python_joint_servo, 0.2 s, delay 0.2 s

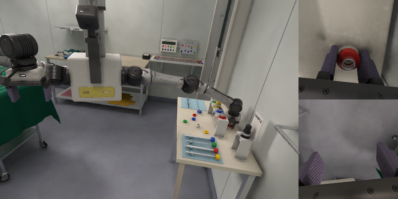R joints 128 38 -104 98 -59 96 -122, 485 -182 1184, 0 0 -100, 0 -100 0, 94. L joints 57 85 -88 32 105 -71 92, 220 899 820, -14 10 -98, 58 82 0, 37. Torso joints 259. Base. Camera 1099 101 1464, -88 20 -43, 19 98 7
right.servo_j([2.237, 0.661, -1.814, 1.708, -1.035, 1.681, -2.129])
right.gripper.move(0.094)
left.servo_j([0.989, 1.477, -1.536, 0.564, 1.833, -1.240, 1.601])
left.gripper.move(0.037)
torso.move(0.259)
base.move(0.000, 0.000, 0.000)

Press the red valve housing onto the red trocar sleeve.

right.servo_j([2.237, 0.660, -1.814, 1.708, -1.035, 1.680, -2.128])
left.servo_j([1.030, 1.508, -1.516, 0.616, 1.775, -1.273, 1.631])
left.gripper.move(0.027)
